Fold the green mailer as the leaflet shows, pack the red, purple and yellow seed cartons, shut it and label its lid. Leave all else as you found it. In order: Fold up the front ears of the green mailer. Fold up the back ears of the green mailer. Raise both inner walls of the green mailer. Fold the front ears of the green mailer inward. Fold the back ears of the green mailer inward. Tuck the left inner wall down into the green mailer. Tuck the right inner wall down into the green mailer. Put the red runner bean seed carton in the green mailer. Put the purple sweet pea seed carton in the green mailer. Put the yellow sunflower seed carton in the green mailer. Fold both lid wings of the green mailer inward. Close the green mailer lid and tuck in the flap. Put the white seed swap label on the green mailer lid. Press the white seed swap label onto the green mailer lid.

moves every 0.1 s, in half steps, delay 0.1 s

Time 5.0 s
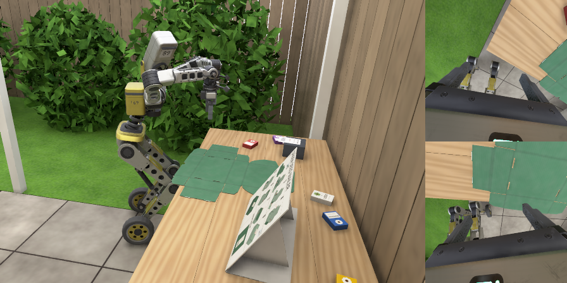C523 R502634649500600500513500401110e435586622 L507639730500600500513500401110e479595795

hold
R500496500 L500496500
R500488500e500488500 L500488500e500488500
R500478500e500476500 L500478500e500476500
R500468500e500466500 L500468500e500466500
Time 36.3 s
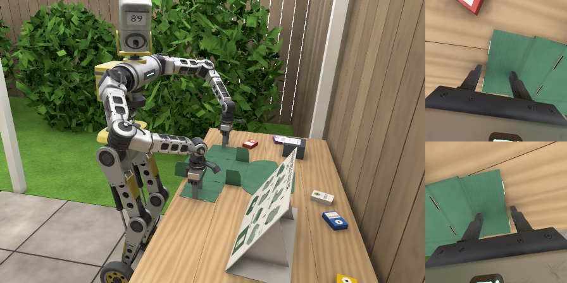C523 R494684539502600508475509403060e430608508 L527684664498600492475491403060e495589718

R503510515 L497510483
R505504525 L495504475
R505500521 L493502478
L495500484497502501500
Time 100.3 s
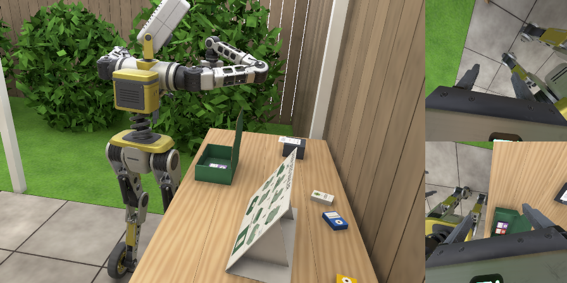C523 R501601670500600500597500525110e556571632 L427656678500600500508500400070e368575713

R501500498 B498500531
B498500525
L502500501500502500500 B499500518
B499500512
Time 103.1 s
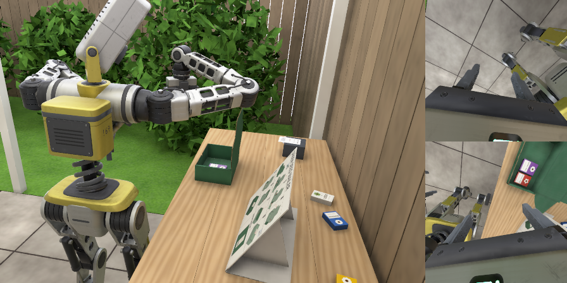C523 R474601558500600500594500535110e533571524 L399656559500600500518500402070e339575587

B477500500
B486500500
B494500500
R501502503
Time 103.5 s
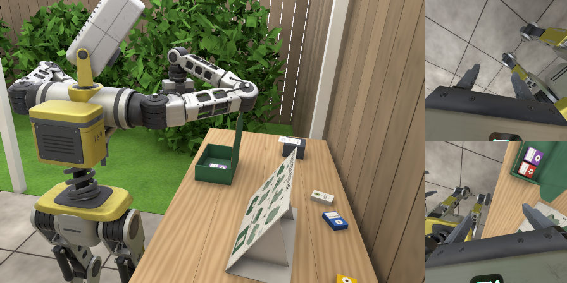C523 R473601550500600500594500535110e531571517 L398656550500600500518500402070e337575580

B499500500
B498500500
B496500500
B495500500
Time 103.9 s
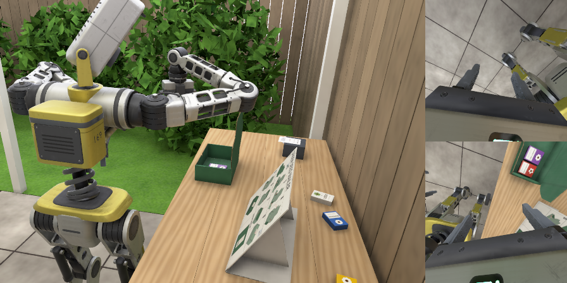C523 R473601549500600500594500535110e531571516 L398656550500600500518500402070e337575580

B495500500
B495500500
B494500500
B493500500
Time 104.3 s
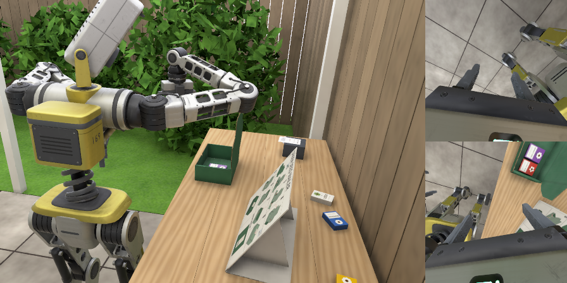C523 R472601547500600500594500535110e531571513 L397656548500600500518500402070e337575577

B492500500
B491500500
B491500500
B491500500
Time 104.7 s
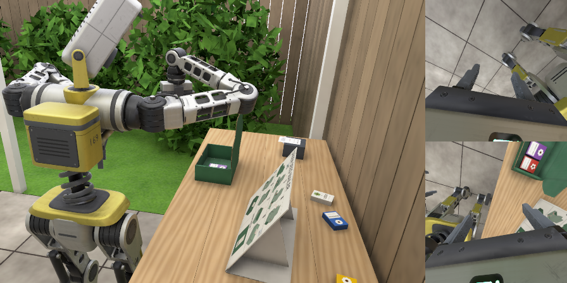C523 R472601544500600500594500535110e530571510 L397656544500600500518500402070e336575574

B490500500
B490500500
B490500500
B489500500
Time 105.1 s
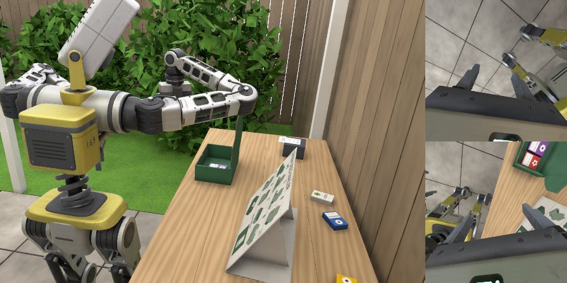C523 R471601539500600500594500535110e530571505 L396656540500600500518500402070e335575569

B489500501
B489500501
B490500500
B490500499
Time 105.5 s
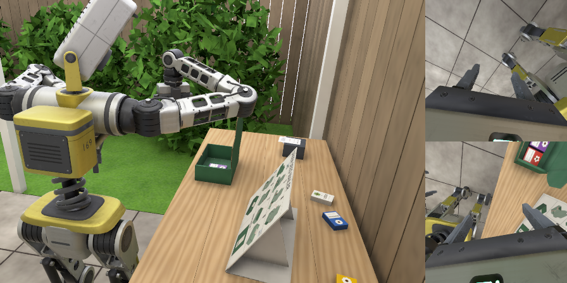C523 R470601535500600500594500535110e529571501 L395656535500600500518500402070e335575564

B490500500
B490500500
B490500500
B491500500
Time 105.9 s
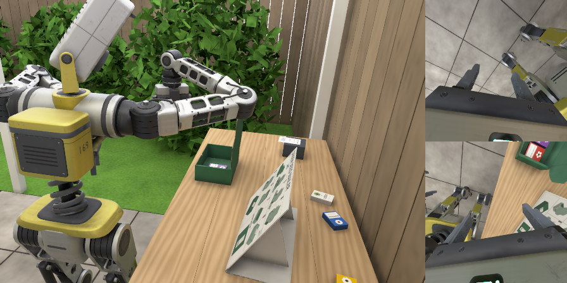C523 R469601530500600500594500535110e528571496 L394656531500600500518500402070e334575560

B492500500
B492500500
B493500500
B494500500
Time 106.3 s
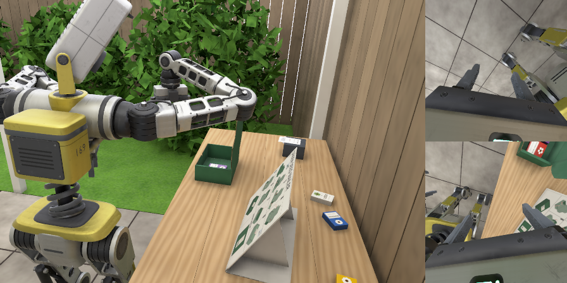C523 R469601527500600500594500535110e527571493 L394656527500600500518500402070e333575557

B494500500
B495500500
B496500500
B497500500
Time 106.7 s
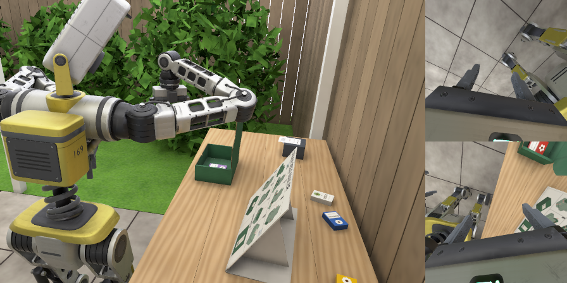C523 R468601524500600500594500535110e527571491 L393656525500600500518500402070e333575555

B498500500
hold
hold
hold
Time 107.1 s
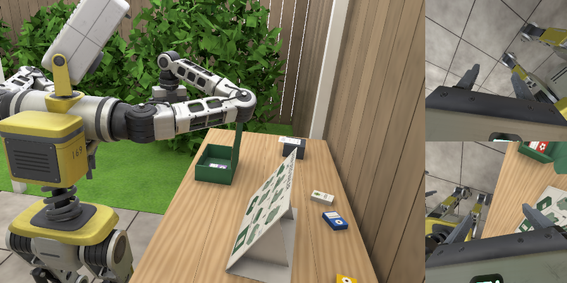C523 R468601524500600500594500535110e527571490 L393656524500600500518500402070e333575554

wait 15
B500500499
B500500492
B500500481
B500500468
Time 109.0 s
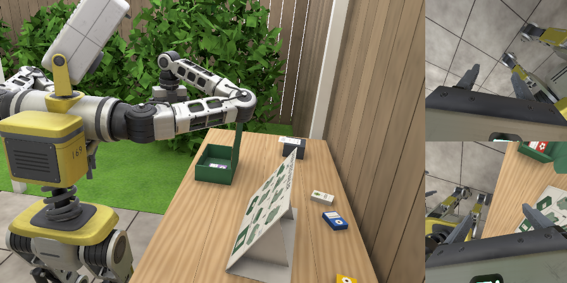C523 R469601523500600500594500534110e528571487 L394656524500600500516500401070e335575556

B500500457
R501500498 B500500447
B500500439
R501500498 L503500499 B500500433
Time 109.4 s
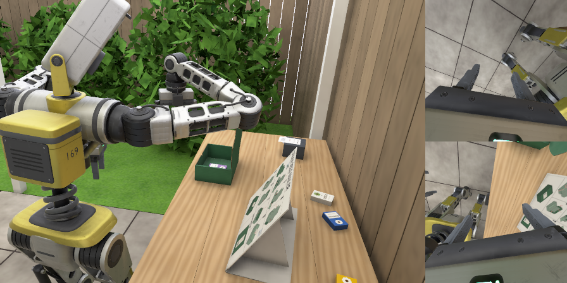C523 R477601512500600500598500520110e531571467 L403656525500600500502500400070e351575565

B500500428
B500500425
B500500424
B500500426
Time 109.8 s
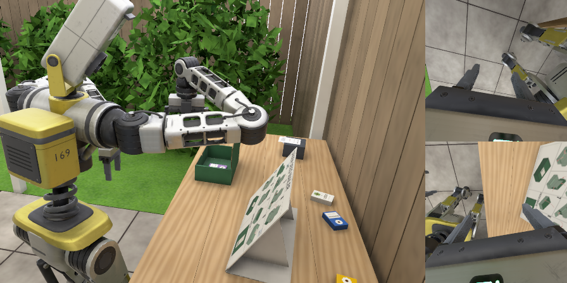C523 R487601494500600500600500498110e529571437 L418656523500600500480500402070e377575574

B500500429
B500500434
B500500441
B500500450
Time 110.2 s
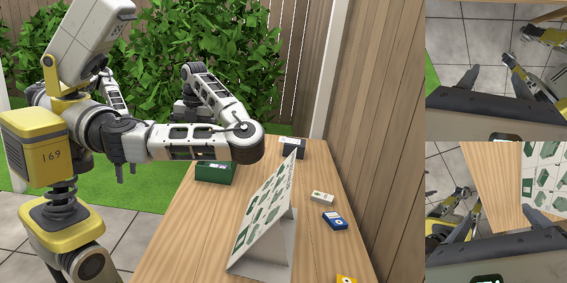C523 R493601475500600500597500477110e522571412 L431656517500600500459500409070e400575576

L499500502 B500500460
B500500471
B500500483
R501500503 B502500494
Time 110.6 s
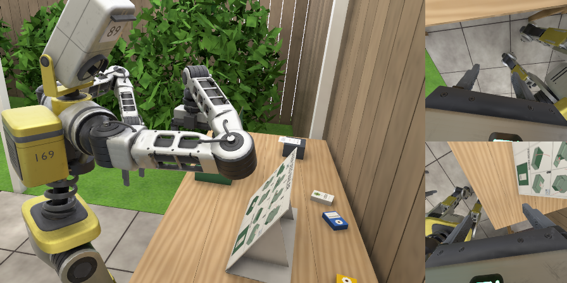C523 R494601464500600500594500466110e517571401 L437656514500600500449500414070e411575576

B512500500
L499500502 B526500501
B534500500
B530500500
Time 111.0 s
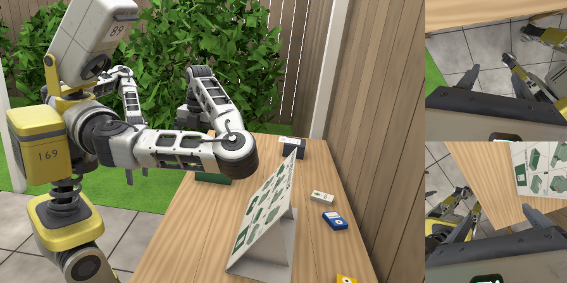C523 R499601469500600500594500466110e524571407 L443656519500600500449500414070e418575582

B517500500
hold
hold
hold
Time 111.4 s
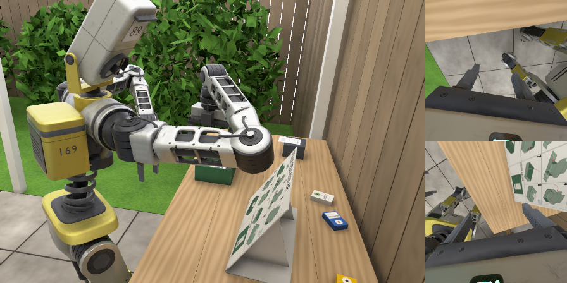C523 R505601473500600500594500466110e527571410 L448656523500600500449500414070e421575585

hold
hold
hold
R532496481
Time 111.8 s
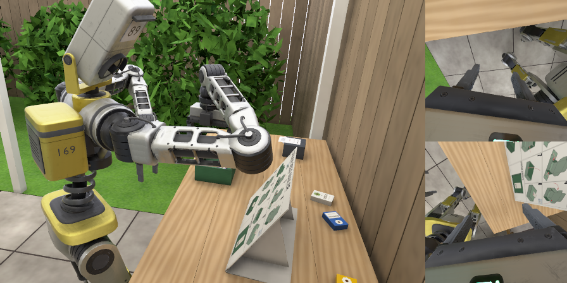C523 R504601473500600500594500466110e527571410 L448656523500600500449500414070e421575585

R568490458
R590488442
R601486437
R607486435
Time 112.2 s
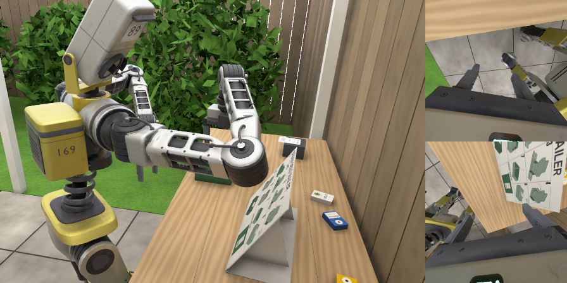C523 R522598462500600500594500466110e522574397 L448656523500600500449500414070e421575585

R608486434e472492459
R608488434e475486465
R608494434e485490481
R607508435e492500489
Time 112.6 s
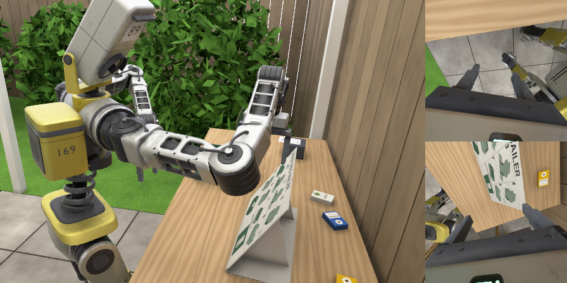C523 R546596447499600500594501466110e517573390 L448656523500600500449500414070e421575585

R607522435e497502496
R605536439504498496500
R603544443511496492500
R603548443514496489500
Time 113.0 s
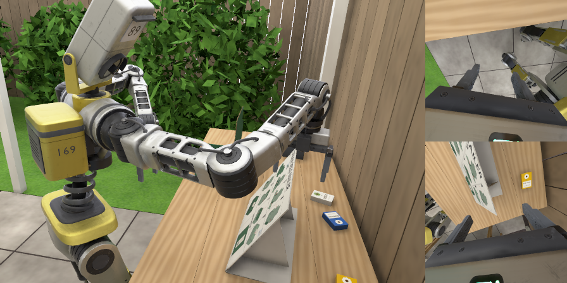C523 R569603434501600504594500467110e516574388 L448656523500600500449500414070e421575585

R602550444517496488500
R601554446520496488500
R597560451520496488500
R583578461520496488500
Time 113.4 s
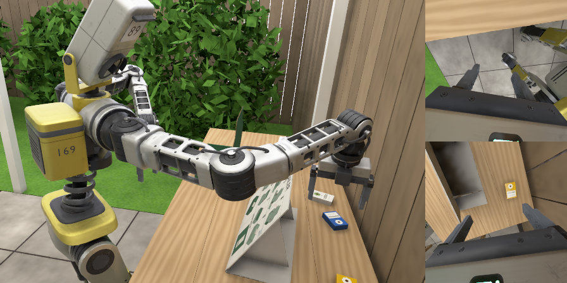C523 R590615422508598519595498470110e518576391 L448656523500600500449500414070e421575585

R563596474519494485500
R537604485519496485500
R517602497517496488500
R507582504516496490500
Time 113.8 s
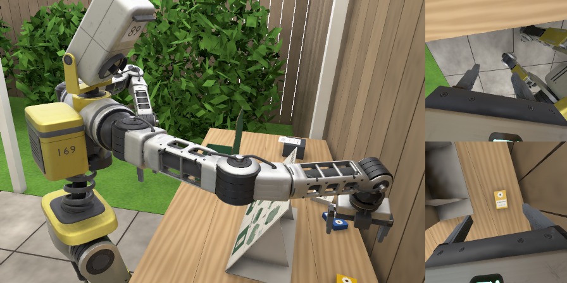C523 R599637418515593533596494473110e519582392 L448656523500600500449500414070e421575585

R504558506513498491500
R501530503507500495500
R499510502
hold
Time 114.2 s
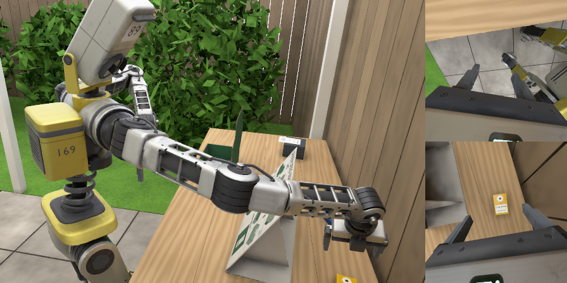C523 R599645418519590538596491473110e518584391 L448656523500600500449500414070e421575585

hold
R500504500 L500504500
R500516500e500510500 L500516500e500516500
R500532500e500526500 L500532500e500532500
R502544501e500540500 L500546500e500544500
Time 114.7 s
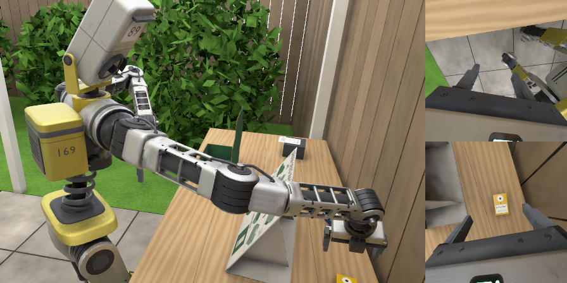C523 R599647418519590538596492473110e518587391 L448659523500600500449500414070e421579585

R502552501e500546500 L500552500e500550500
R500552500e500548500 L500550500e500550500
R500548500e500546500 L500546500e500546500
R500544500e498544499 L500544500e500544500
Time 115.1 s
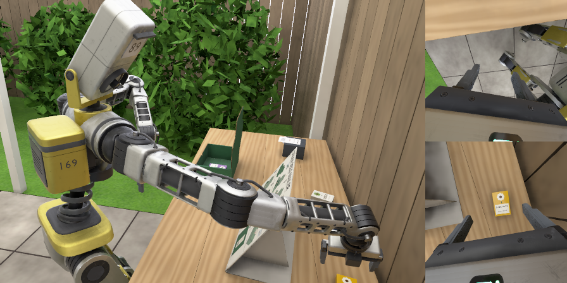C523 R599659418519590538596492473110e518597392 L448670523500600500449500414070e422589585

R499534502e497542496 L500536500e500538500
R500518500e497528496 L500520500e497524501
hold
hold
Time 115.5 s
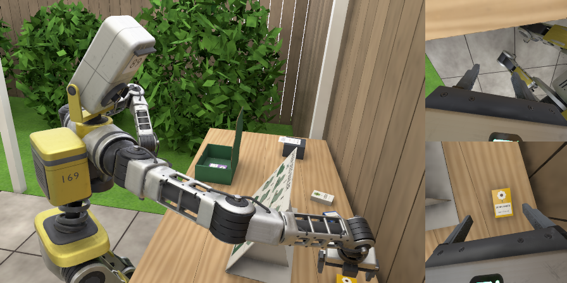C523 R599665418519590538596492473110e518603391 L448676523500600500449500414070e421595585

hold
hold
hold
R508532511503508504500
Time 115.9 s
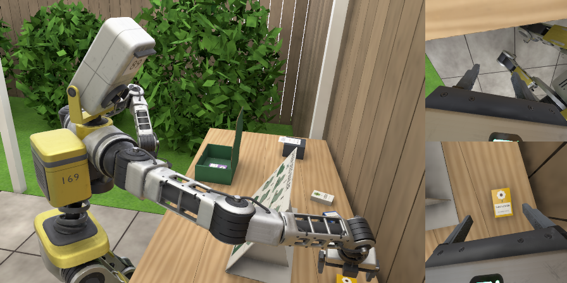C523 R599665418519590538596492473110e518603391 L448676523500600500449500414070e421595585

R516562522504514506500
R516570522502510505500
R509560513
R504548509
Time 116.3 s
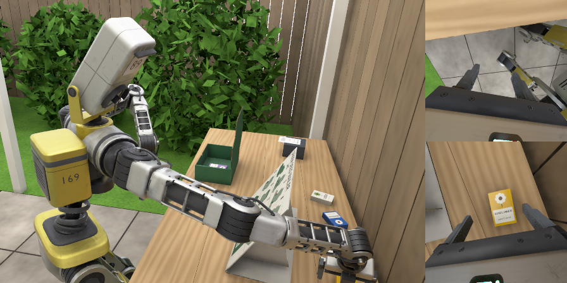C523 R602678422518590539594495467110e522609400 L448676523500600500449500414070e421595585

R504538506
R502524505
R501512503
hold
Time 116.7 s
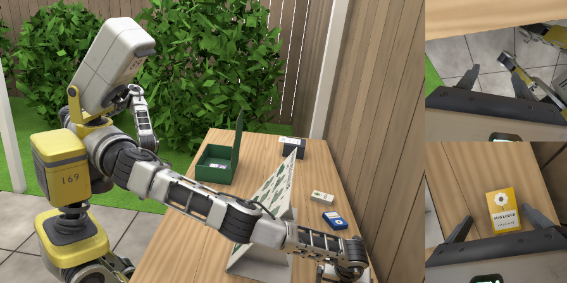C523 R603684423518590539594495467110e524613403 L448676523500600500449500414070e421595585

hold
R501500498500500500460
R499500497500500500460
R500500500500500500460
